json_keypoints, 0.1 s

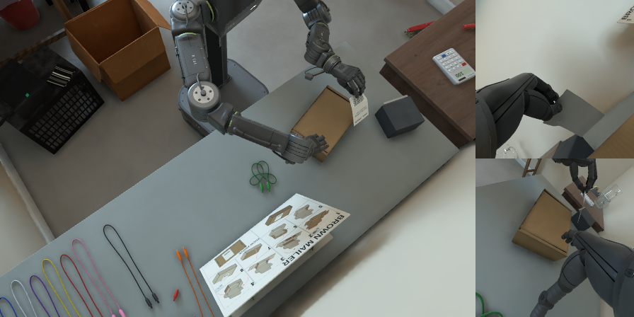R 612 -227 903, -2 -9 -100, 16 98 -9, 81, tips 12 -31 89, 18 110 90, 3 111 91, -11 111 87, -26 105 70. L 618 31 962, 84 -2 -54, -53 13 -84, 0, tips 13 -37 102, 18 -46 104, 3 -45 105, -10 -43 102, -23 -44 92. Base. Camera 719 -668 1939, -22 25 -94, 72 69 1
{"right": {"points": [614.7, -216.2, 1022.8, 604.6, -276.0, 907.7, 620.3, -177.0, 898.8], "thumb": [12.4, -30.9, 89.0], "index": [17.8, 109.9, 90.0], "middle": [3.0, 110.6, 90.9], "ring": [-10.6, 111.1, 87.3], "little": [-26.1, 105.3, 69.6]}, "left": {"points": [516.4, 33.1, 1026.4, 612.4, 31.8, 953.7, 623.0, 29.2, 970.5], "thumb": [13.5, -37.3, 102.3], "index": [17.9, -46.0, 104.5], "middle": [3.2, -45.2, 104.5], "ring": [-10.1, -43.0, 101.7], "little": [-22.8, -43.6, 91.9]}, "base": [0.0, 0.0, 0.000]}

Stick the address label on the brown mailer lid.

{"right": {"points": [614.9, -216.4, 1022.8, 604.6, -276.2, 907.7, 620.4, -177.2, 898.8], "thumb": [12.7, -31.2, 89.6], "index": [17.7, 110.1, 90.0], "middle": [3.1, 110.6, 90.8], "ring": [-10.7, 110.8, 87.4], "little": [-26.2, 105.7, 69.8]}, "left": {"points": [492.7, -40.9, 1020.7, 590.2, -28.2, 951.2, 600.5, -30.0, 968.2], "thumb": [14.2, -46.8, 98.3], "index": [17.3, -38.6, 101.6], "middle": [3.6, -42.3, 103.5], "ring": [-10.1, -42.8, 101.7], "little": [-22.8, -44.4, 91.8]}, "base": [0.1, 0.0, 0.000]}
